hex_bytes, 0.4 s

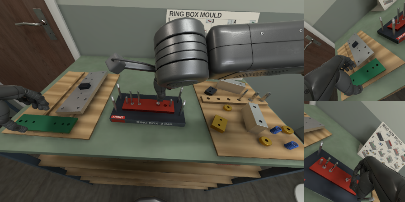R 32 253 267, 0 100 9, 6 -9 99, 0, tips 18 36 106, 19 52 108, 6 45 63, -10 43 56, -22 41 51. L -340 270 184, 1 100 0, -8 1 -100, 60, tips 15 -9 124, 21 -84 125, 4 -84 125, -12 -85 122, -28 -87 109. Base. Head -4 30. Camera 335, 2 73 69, 100 -2 0

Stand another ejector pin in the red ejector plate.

7F7808827800800800FED8008008008008008008008008008008008008008008008008008008008008005FD800800800800800800800800800800800800800800800800800800800800
